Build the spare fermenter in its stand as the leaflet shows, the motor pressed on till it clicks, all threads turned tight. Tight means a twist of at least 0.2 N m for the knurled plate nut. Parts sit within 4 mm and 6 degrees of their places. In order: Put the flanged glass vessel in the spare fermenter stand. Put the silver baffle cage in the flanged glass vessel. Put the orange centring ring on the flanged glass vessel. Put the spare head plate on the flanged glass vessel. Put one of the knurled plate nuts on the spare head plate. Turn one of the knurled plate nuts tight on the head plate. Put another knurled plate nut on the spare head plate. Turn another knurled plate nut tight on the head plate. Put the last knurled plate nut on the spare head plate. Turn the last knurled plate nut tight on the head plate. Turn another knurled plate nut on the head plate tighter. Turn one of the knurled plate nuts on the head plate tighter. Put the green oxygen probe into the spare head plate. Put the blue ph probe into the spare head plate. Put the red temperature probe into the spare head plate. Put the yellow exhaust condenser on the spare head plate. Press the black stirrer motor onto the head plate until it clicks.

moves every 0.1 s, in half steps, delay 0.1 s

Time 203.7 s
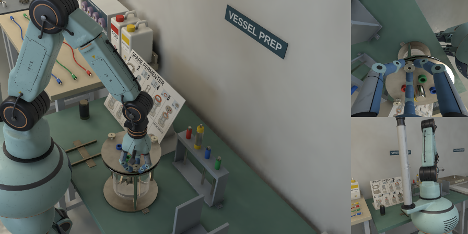C541 R483758484498600500419498559022t500481647i516509647m483510647e428633504

R500500500500526500500
R500500500501572498500
R500500500501604498500
R500500500500614500500t500508497m510493495
R500500500500616500500t500509496i489494494m511492494
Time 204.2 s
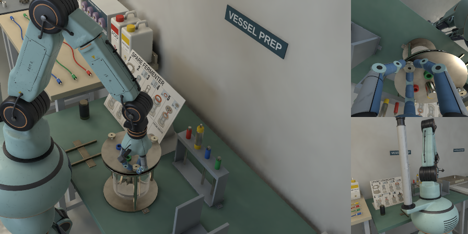C541 R483758484499600500454499589020t500482646i515509646m484510646e428633504

R500500500500616500500t500510496i488493494m512491494
R500500500500614500500t500511495i487493493m513491493
R500500500501614498500
R500500500501616498500
R500500500500616500500
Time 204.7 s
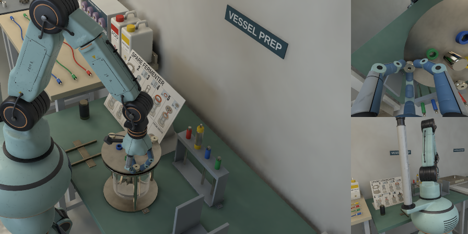C541 R483758484498600500557501582020t500483646i515509646m485509646e428633504

R500500500500616500500
R500500500501614498500
R500500500501614498500
R501500498500616500500
R501500498500616500500
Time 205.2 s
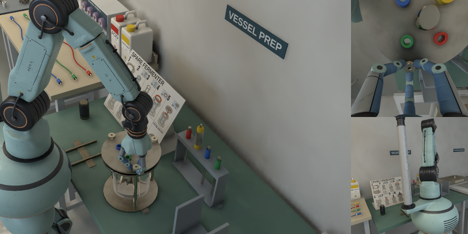C541 R483758484498600499599501487020t500483646i515509646m485509646e428633504

R500500500501614498500
R500500500501616498500
R500500500501616498500
R500500500501616498500
R500500500500614500500
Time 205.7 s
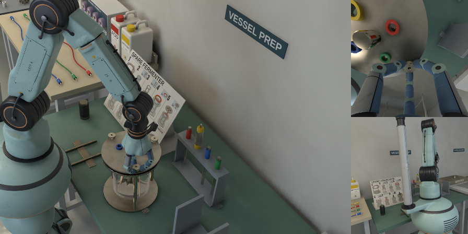C541 R484758484498600500533500405019t500482646i515509646m485509646e428633504

R500500500500614500500
R500500500501614498500
R500500500499614497500
R500500500500614500500
R500500500500614500500
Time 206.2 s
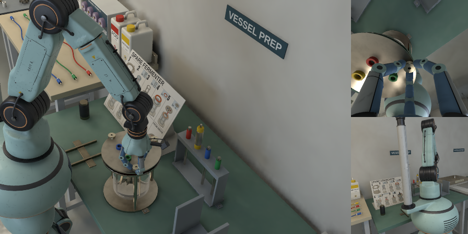C541 R484758484499600499431499428019t500482646i515509646m485509646e428633504

R500500500500614500500
R500500500501590498500
R500500500500542500500i487494493m512490493
Rt500509496i489495495m510491494
Rt500507497i491497496m508493496
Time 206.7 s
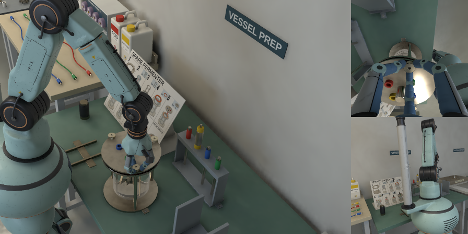C541 R483758484498600500400498503019t500482646i515509646m485509646e428633504

Ri491496496
Rt500504499i495498498m504497498
Rt500501500i500499500m501500500
Rt500498500i502501500m498501500
Rt500496500i504502500m497502500
Rt500494500i505503500m495503500
Rt500495500i505502500
Ri503501500
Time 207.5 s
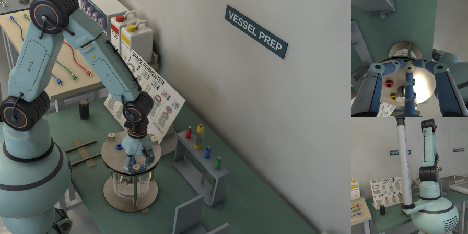C541 R484758484498600500400498503028t500478647i519511646m481510647e428633504

hold
R500500500500474500500
R500500500500428500500
R500500500500396500500
R500500500500388500500
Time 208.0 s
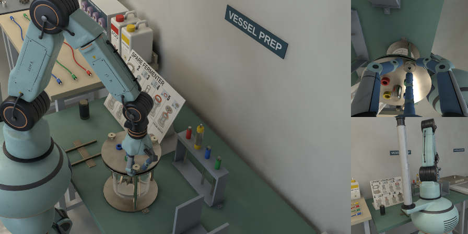C541 R484758484498600500403498478034t500475647i521512646m478512647e428633504

R500500500500386500500
R500502500499384502500
R500502500499384502500
R500500500500384500500
R500500500500384500500
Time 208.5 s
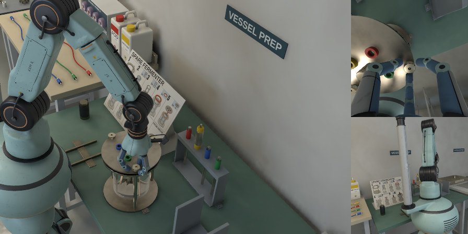C541 R484759484498600499474499403034t500475647i521512646m478512647e428633504

R498500499499384502500
R500500500499386502500
R500500500499384502500
R500500500499386502500
R500500500499384502500
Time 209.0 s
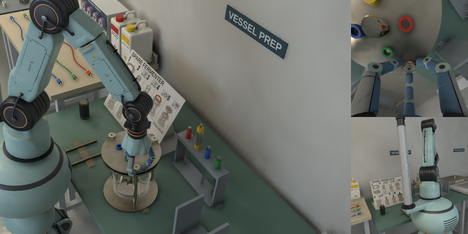C541 R484759484498600499574501433034t500475647i521512646m478512647e428633504

R500500500501386503500
R500500500501386503500
R500500500500386500500
R500500500500386500500
R500500500499386502500
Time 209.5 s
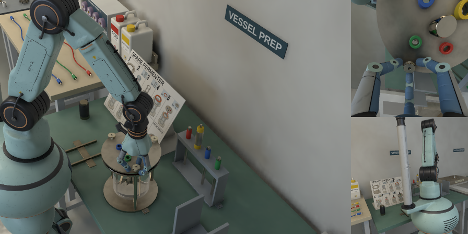C541 R484759484498600500593502536034t500475647i521512646m478512647e428633504

R502502501499386502500
R502502501500384500500
R500500500500384500500
R497500501499386502500
R499500502499386502500
